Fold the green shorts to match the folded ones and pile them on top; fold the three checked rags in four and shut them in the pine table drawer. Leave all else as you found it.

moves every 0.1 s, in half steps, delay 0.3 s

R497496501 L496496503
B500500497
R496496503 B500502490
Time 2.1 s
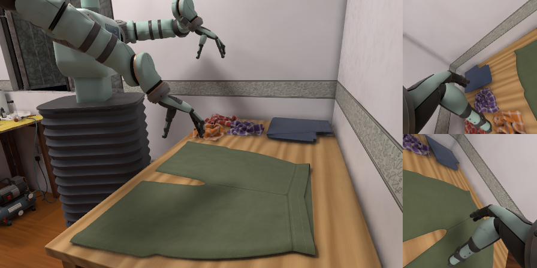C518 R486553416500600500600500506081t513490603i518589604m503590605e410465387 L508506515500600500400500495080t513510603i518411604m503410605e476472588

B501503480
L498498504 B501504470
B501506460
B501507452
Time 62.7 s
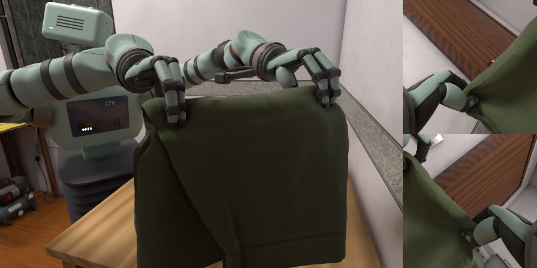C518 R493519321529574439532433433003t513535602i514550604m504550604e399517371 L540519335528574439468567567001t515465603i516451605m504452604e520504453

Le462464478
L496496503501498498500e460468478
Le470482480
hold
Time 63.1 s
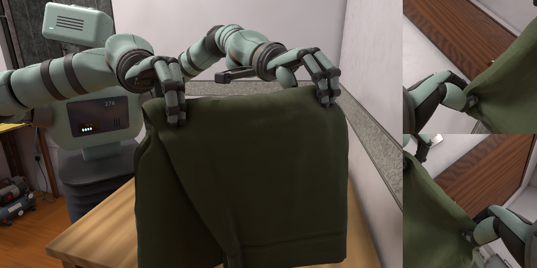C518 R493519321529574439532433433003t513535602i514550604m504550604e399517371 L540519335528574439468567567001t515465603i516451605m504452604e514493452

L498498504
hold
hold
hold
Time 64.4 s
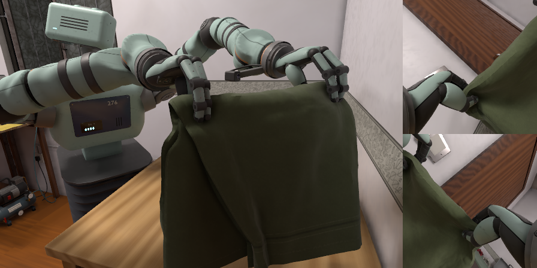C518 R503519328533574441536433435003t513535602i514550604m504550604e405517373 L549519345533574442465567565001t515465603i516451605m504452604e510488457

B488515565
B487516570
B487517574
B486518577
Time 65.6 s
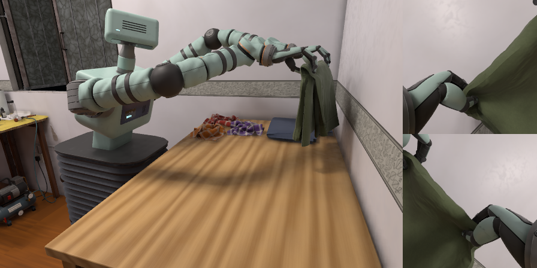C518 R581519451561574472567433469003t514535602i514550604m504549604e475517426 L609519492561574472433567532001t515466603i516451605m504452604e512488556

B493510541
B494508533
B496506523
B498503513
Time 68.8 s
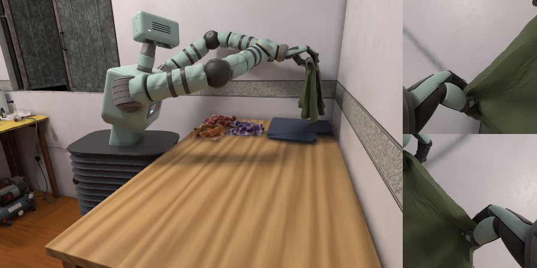C518 R606519506566574487573433486002t515535602i514550604m504549604e510517460 L623518551566574487427567515001t514466603i516451605m504452604e512488595

hold
hold
hold
hold
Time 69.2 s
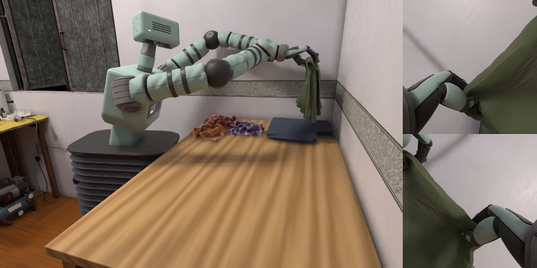C518 R606518506566574487573433486002t515535602i514550604m504549604e510517460 L623518551566574487427567515001t514466603i516451605m504452604e511488595

hold
hold
hold
hold
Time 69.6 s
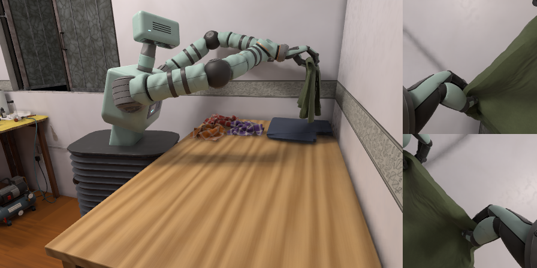C518 R606519506566574487573433486002t515535602i514550604m504549604e510517460 L623518551566574487427567515001t514466603i516451605m504452604e512488595

hold
hold
hold
hold
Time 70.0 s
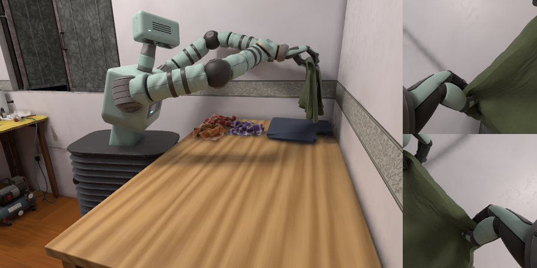C518 R606519506566574487573433486002t515535602i514550604m504549604e510517460 L623518551566574487427567515001t514466603i516451605m504452604e511488595

hold
L496496500
hold
hold
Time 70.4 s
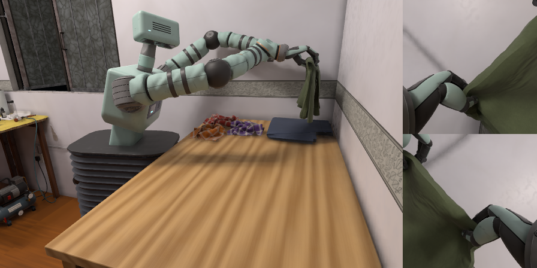C518 R606519506566574487573433486002t515535602i514550604m504549604e510517460 L623518551566574487427567515001t514466603i516451605m504452604e511488595

hold
hold
hold
hold
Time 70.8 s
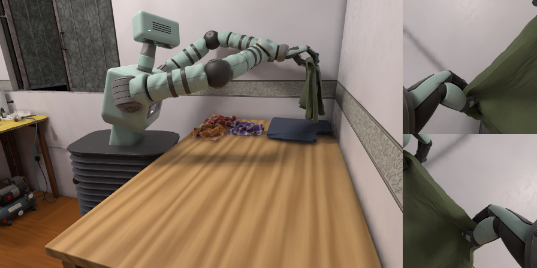C518 R606519506566574487573433486002t515535602i514550604m504549604e510517460 L623518551566574487427567515001t514466603i516451605m504452604e511488595

hold
hold
hold
hold
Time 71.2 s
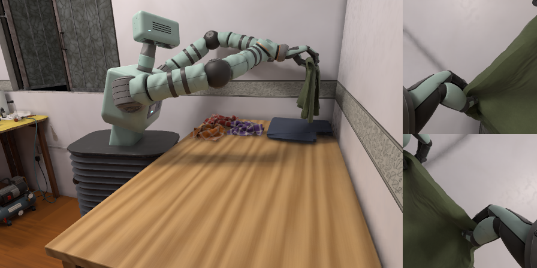C518 R606519506566574487573433486002t515535602i514550604m504549604e510517460 L623518551566574487427567515001t514466603i516451605m504452604e511488595

hold
R504496496 L505496498
R517496493 L518496496501500498500
R527498491499500497500 L529498492e528536471
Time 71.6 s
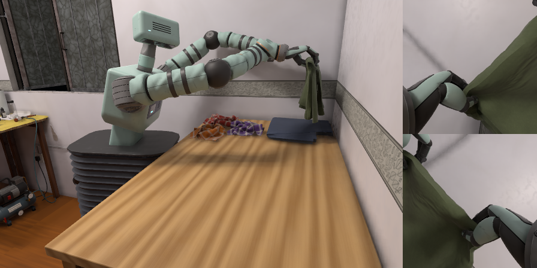C518 R606519506566574487573433486002t515535602i514550604m504549604e510517460 L623518551566574487427567515001t514466603i516451605m504452604e511488595

R531500491500500496500 L536502491499500497500e532546467
R532502489500500496500 L535504493498500495500e531546462
R530504490 L530504493e527546460
R524506492499500497500 L524504492e524546461
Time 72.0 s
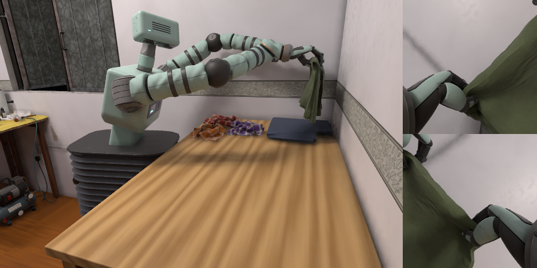C518 R611519504567573487572432486002t515535602i514550604m504549604e510517463 L628519550566574487427567515001t514466603i516451605m504452604e514491591

R519506494500500496500 L519506494500500496500e521544463
R512508495500500496500 L512508495498500495500
R508512493 L506514496
R502508496499500497500 L500510500
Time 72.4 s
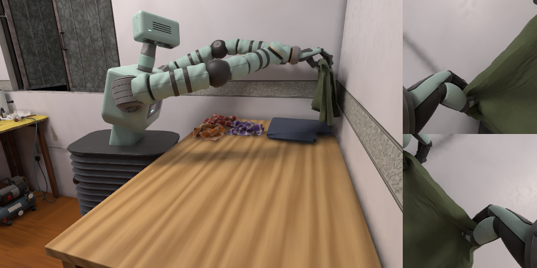C518 R619521503568572487571431486002t515535602i514550604m504549604e510518470 L636521549567573487429569515001t514466603i516451605m504452604e519499584

R495514497 L493516501500500496500
R492520498 L490522502
R492528498 L492528503
R493532496e500516500 L493532501
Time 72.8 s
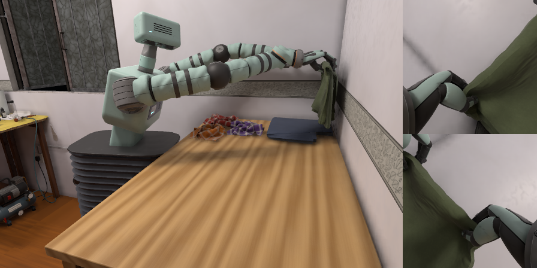C518 R622524502569571486570429487002t515535602i514550604m504549604e511520473 L639524548569572486430570514001t514466603i516451605m504452604e522504581

R493532496 L491532500
R489526499 L488526501499498502500
R487522500 L487526503
R485520499502500501500 L485522504502500501500
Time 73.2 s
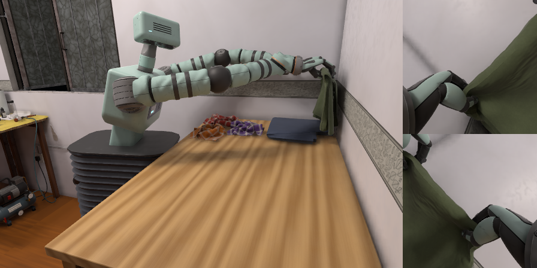C518 R622531502569571486569429487002t515535602i514550604m504549604e511523471 L639531548570571486431571514001t514466603i516451605m504452604e523510586

R481520502 L480520504
R478518504501500503500 L476518508501500503500
R474516507 L473518509
R470514507 L470516510499500502500
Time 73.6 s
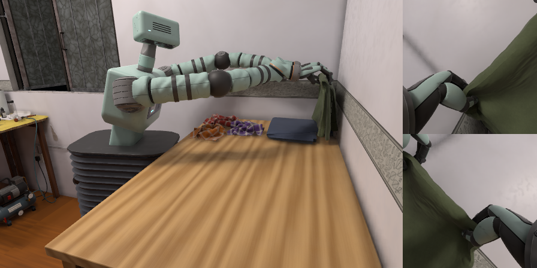C518 R620537503569571487570430486002t515535602i514550604m504549604e512526468 L637537549569571487430570514001t514466603i516451605m504452604e524513590

R468514506501500503500 L469516509
R507490499500500500500 L496498500500500500500
hold
hold
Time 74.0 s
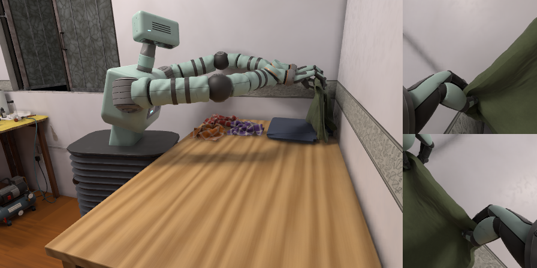C518 R614541504568572487571431486002t515535602i514550604m504549604e512529464 L634540550568572487429569514001t514466603i516451605m504452604e523513596

hold
hold
hold
hold
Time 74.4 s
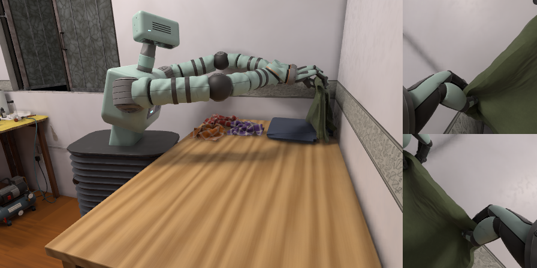C518 R617540504568572487571431486002t515535602i514550604m504549604e512529465 L633540550568572487430569514001t514466603i516451605m504452604e523513596

hold
hold
B498498502
B492489510
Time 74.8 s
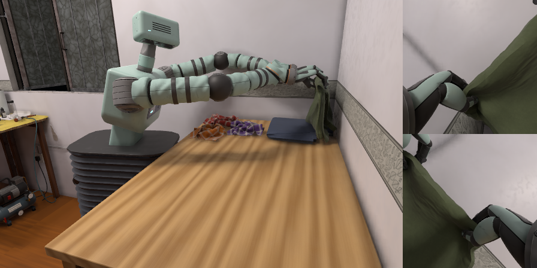C518 R617540504568572487570430486002t515535602i514550604m504549604e512529465 L633540550568572487430569515001t514466603i516451605m504452604e523513596

B483476520
B477467528
B476464530
B479469526
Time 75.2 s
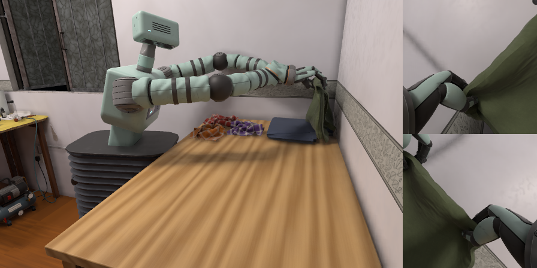C518 R616541506568572488571431488002t515535602i514550604m504549604e511529465 L631541552568572488429569513001t514466603i516451605m504452604e520513595

B486481516
hold
L507508513
hold
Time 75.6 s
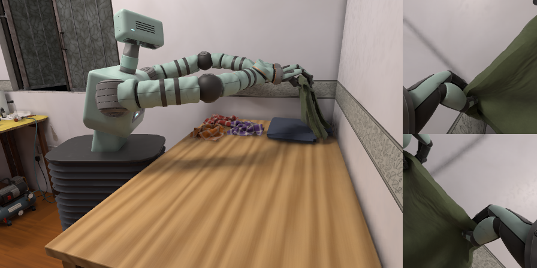C518 R603539508570572494571430493002t515535602i514550604m504549604e505529460 L615538555570572495429570507001t514466603i516451605m504452604e503513591

hold
hold
hold
hold
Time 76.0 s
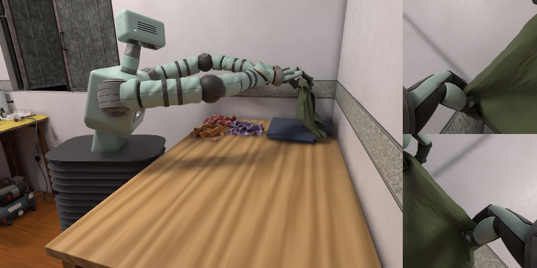C518 R605541510569572494572431494002t515535602i514550604m504549604e504529460 L617541557569572494428569507001t514466603i516451605m504452604e501514590

hold
hold
hold
hold
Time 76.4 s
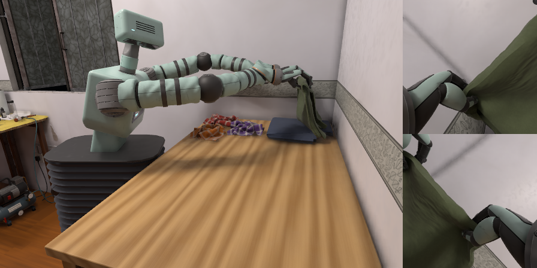C518 R604540509569572494572430494002t515535602i514550604m504549604e504529459 L616540556569572494428569507001t514466603i516451605m504452604e501513590

hold
hold
hold
R497492496499500497500 L497492496501500498500
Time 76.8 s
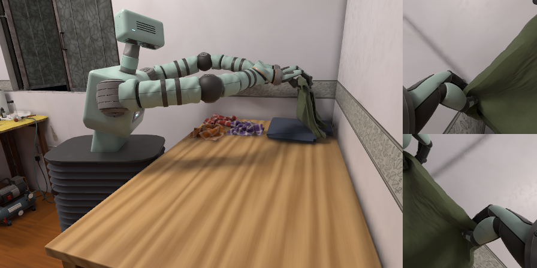C518 R604540509569572494572430494002t515535602i514550604m504549604e504529459 L616540557569572494428569507001t514466603i516451605m504452604e501513590

R499486493500500496500 L500486496500500496500
R500480491500500491500 L504480493500498491500
R503476490499498488500 L507476490499498488500
R504474488499498488500 L507474490499500488500
R504474488501500489500 L507474490499500488500
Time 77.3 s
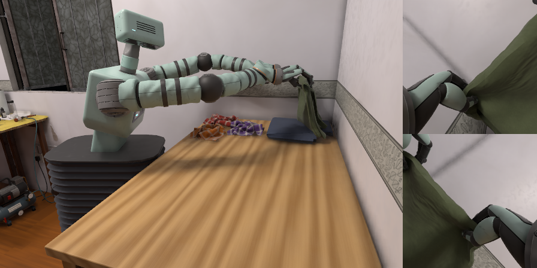C518 R605539509571570494570429494002t515535602i514550604m504549604e504528459 L617538556571570495430571507001t514466603i516451605m504452604e501514590

R504474488501500489500 L507474490499498488500
R504474488499498488500 L506474492499498488500
R503476490498498490500t502524487 L504476491498500490500
R502480492500500491500 L504480493498500490500
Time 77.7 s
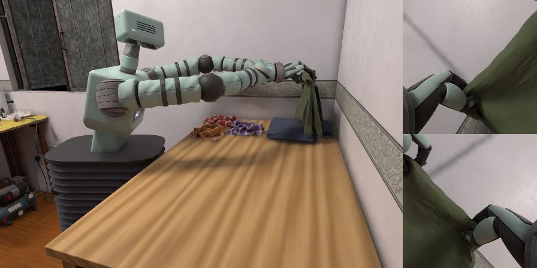C518 R607534507577564494564423494002t515535602i514550604m504549604e504528458 L620534554576564494436577506001t514465603i516451605m504452604e502516588

R499484493499500493500 L502484496499498493500
R498488495500500496500 L500488496500498496500
hold
R495494497
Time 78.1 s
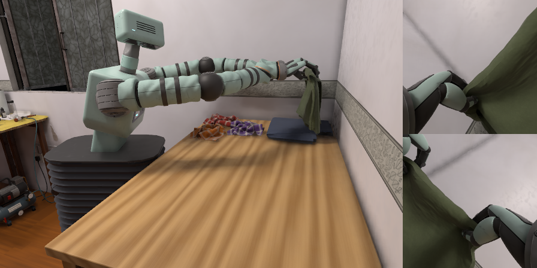C518 R608530505581559494558419495002t515535602i514550604m504549604e504527458 L622530553581559494441581505001t514465602i516451605m504452604e503519585

hold
hold
hold
hold
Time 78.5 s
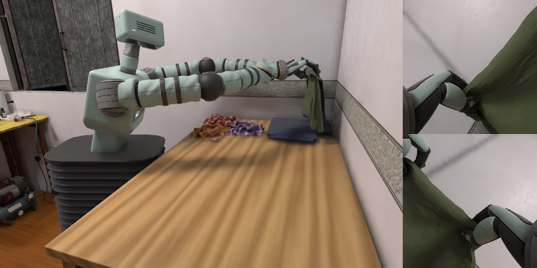C518 R609529505582558494557418495002t515535602i514550604m504549604e504527458 L623529552581558495442582504001t514465602i516451605m504452604e504519583

R491494496
hold
L494494499
hold
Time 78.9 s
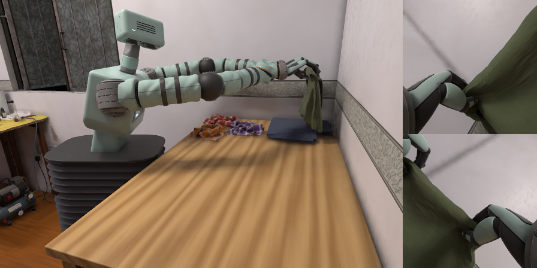C518 R609529505582558494557418496002t515535602i514550604m504549604e504527458 L623529552581558495442582504001t514465602i516451605m504452604e504519583

hold
hold
hold
B506505495
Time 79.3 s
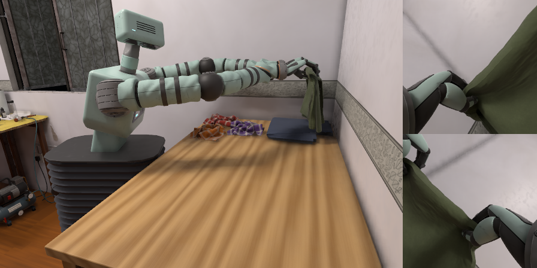C518 R608529505582558494557418495002t515535602i514550604m504549604e504527457 L622529552581558494442582504001t514465602i516451605m504452604e504519583

B518515488
B528523482
B530525480
B525521482
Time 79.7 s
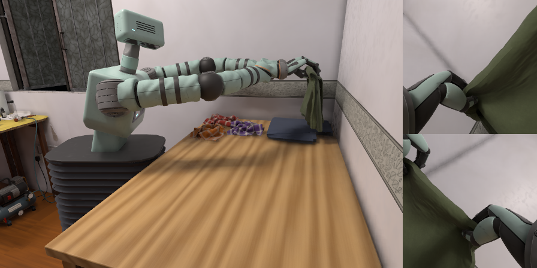C518 R609527503582557494557418495002t515535602i514550604m504549604e505527457 L624527550582557494443582505001t514465602i516451605m504452604e505519584

B515512490
hold
hold
hold
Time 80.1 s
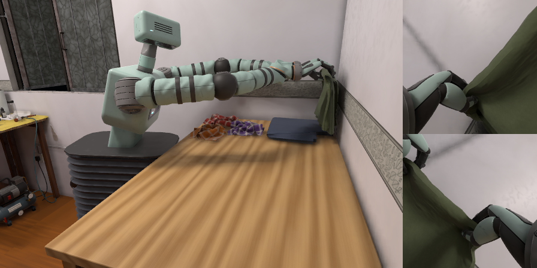C518 R624531503580558488558419492002t515535602i514550604m504549604e514527461 L641531549580559489442581508001t514465602i516451605m504452604e521520587

hold
L504508506500500500500
L501500503
hold
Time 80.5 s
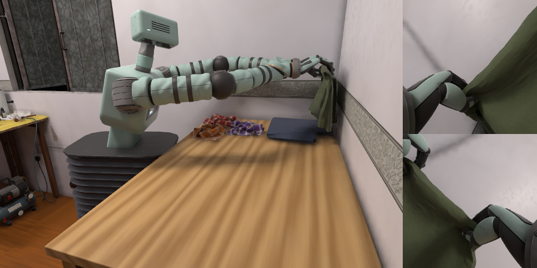C518 R621528501581557489557418491002t515535602i514550604m504549604e514526460 L638527547581557489443582508001t514465602i516451605m504452604e523519588

L490490497
hold
L494496499
L496496500
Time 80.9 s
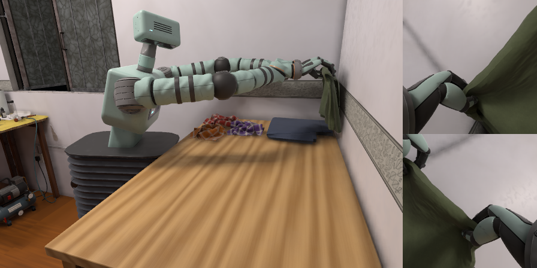C518 R622529502581558489557418492002t515535602i514550604m504549604e514527461 L639529548581558489443582508001t514465602i516451605m504452604e523519587

hold
hold
hold
hold
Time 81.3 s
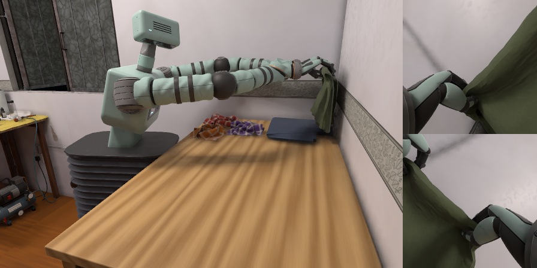C518 R622529502581558489557418492002t515535602i514550604m504549604e514527461 L639529548581558489443582508001t514465602i516451605m504452604e523519587

hold
hold
hold
hold
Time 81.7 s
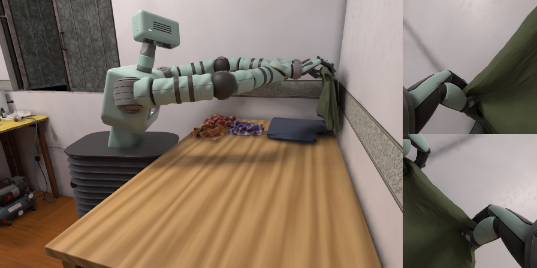C518 R622529502581558489557418492002t515535602i514550604m504549604e514527461 L639528548581558489443582508001t514465602i516451605m504452604e523519587

hold
hold
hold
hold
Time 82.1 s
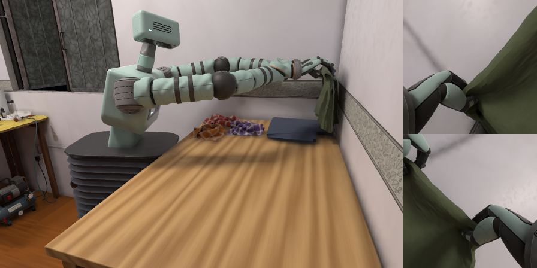C518 R622529502581558489557418492002t515535602i514550604m504549604e514527461 L639529548581558489443582508001t514465602i516451605m504452604e523519587

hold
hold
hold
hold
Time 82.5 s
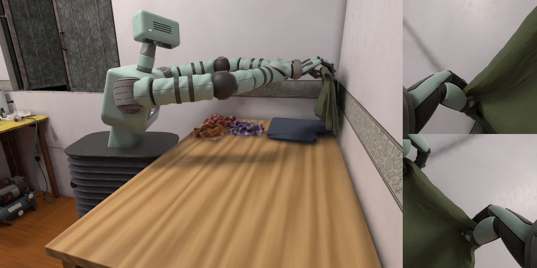C518 R622529502581558489557418492002t515535602i514550604m504549604e514527461 L639529548581558489443582508001t514465602i516451605m504452604e523519587

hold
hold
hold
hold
